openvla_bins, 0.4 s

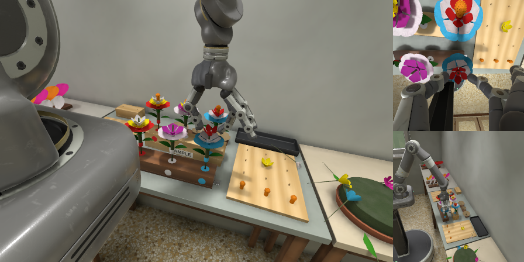R 40 -17 535, -3 88 48, 95 17 -25, 41, tips 0 -33 176, 30 115 164, 0 31 178, -30 115 164. Base. Camera 451, 8 -87 -49

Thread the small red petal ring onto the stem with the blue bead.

128 136 132 128 128 128 62 128 128 128 128 128 128 128 128 128 128 128 128 128 128 128
